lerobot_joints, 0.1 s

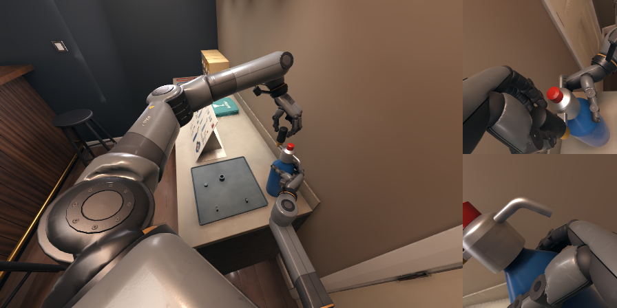R joints 15 1 -46 76 -70 -38 169, 610 113 177, 66 73 -20, 74 -67 1, 80, tips 28 -7 124, 27 85 125, 6 94 125, -17 93 121. L joints 76 57 -57 74 119 -81 -57, 634 169 332, -1 1 -100, 1 100 1, 33, tips 17 -21 124, 26 -71 125, 6 -70 124, -13 -42 58. Torso joints 789. Base. Head 36 44. Camera 113 47 688, 58 42 -70, 58 -81 0
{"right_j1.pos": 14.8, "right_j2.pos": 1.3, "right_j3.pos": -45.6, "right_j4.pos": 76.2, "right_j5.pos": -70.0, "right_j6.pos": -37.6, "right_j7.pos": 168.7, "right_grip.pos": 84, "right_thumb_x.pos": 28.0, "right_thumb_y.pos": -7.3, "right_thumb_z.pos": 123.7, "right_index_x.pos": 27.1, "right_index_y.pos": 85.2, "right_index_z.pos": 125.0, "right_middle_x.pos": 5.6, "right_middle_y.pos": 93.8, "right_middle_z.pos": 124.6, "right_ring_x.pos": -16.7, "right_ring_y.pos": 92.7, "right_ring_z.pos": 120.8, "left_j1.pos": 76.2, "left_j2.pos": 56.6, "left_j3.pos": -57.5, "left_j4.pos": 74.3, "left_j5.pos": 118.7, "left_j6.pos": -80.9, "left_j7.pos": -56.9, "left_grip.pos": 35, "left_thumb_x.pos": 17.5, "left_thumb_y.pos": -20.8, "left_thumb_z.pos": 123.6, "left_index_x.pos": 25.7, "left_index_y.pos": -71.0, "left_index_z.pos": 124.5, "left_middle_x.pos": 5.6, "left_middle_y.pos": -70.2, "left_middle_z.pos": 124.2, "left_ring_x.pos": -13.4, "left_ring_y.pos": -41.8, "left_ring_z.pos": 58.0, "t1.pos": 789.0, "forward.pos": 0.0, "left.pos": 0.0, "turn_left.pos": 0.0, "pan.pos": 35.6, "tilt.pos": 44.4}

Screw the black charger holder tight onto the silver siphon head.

{"right_j1.pos": 15.1, "right_j2.pos": 1.4, "right_j3.pos": -45.6, "right_j4.pos": 73.9, "right_j5.pos": -70.4, "right_j6.pos": -37.0, "right_j7.pos": 170.4, "right_grip.pos": 68, "right_thumb_x.pos": 19.6, "right_thumb_y.pos": 33.3, "right_thumb_z.pos": 125.0, "right_index_x.pos": 24.9, "right_index_y.pos": 57.9, "right_index_z.pos": 120.7, "right_middle_x.pos": 5.6, "right_middle_y.pos": 79.0, "right_middle_z.pos": 123.5, "right_ring_x.pos": -16.2, "right_ring_y.pos": 86.1, "right_ring_z.pos": 121.3, "left_j1.pos": 75.5, "left_j2.pos": 65.7, "left_j3.pos": -62.5, "left_j4.pos": 89.3, "left_j5.pos": 111.1, "left_j6.pos": -63.2, "left_j7.pos": -28.8, "left_grip.pos": 42, "left_thumb_x.pos": 16.5, "left_thumb_y.pos": -17.8, "left_thumb_z.pos": 123.6, "left_index_x.pos": 25.7, "left_index_y.pos": -75.0, "left_index_z.pos": 124.5, "left_middle_x.pos": 5.6, "left_middle_y.pos": -74.9, "left_middle_z.pos": 124.2, "left_ring_x.pos": -13.5, "left_ring_y.pos": -41.1, "left_ring_z.pos": 62.5, "t1.pos": 789.7, "forward.pos": 0.0, "left.pos": 0.0, "turn_left.pos": 0.0, "pan.pos": 35.5, "tilt.pos": 44.4}
